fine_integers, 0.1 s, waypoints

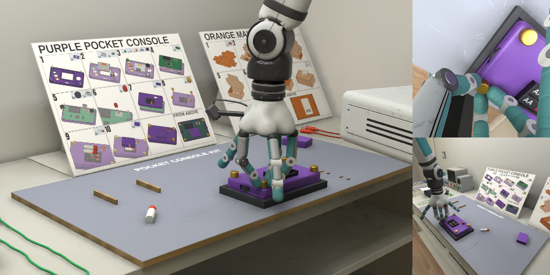R 330 239 60, 0 0 -100, -4 -100 0, 12, tips 0 -14 146, 102 -33 138, 8 13 146, -8 10 146, -102 -33 138. Base. Camera -617 859 424, 86 -45 -25, -46 -89 2
33015,23884,5964,-31395,685,20,1192,0,-1377,14637,10243,-3339,13816,809,1264,14644,-795,1041,14630,-10213,-3340,13753,0,0,0

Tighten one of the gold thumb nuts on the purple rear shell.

33087,23951,5920,-31043,4781,-16,0,0,-1005,14443,10651,-3439,13511,648,1002,14532,-603,777,14489,-10227,-3302,13705,36,-17,-2
